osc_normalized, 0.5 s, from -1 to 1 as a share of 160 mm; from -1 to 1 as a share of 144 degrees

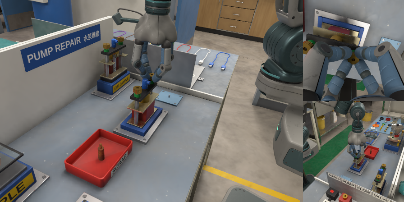R 504 236 140, 0 0 -100, -31 -95 0, 14, tips 0 -17 157, 16 0 157, 0 16 157, -17 0 156. Camera 186 699 408, 47 -70 -54, -80 -60 7

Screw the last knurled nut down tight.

[0.000, 0.000, 0.043, -0.001, 0.000, 0.043, 0.73, 0.000, -0.096, 0.034, 0.132, 0.006, 0.056, -0.006, 0.145, 0.066, -0.129, 0.006, 0.056]
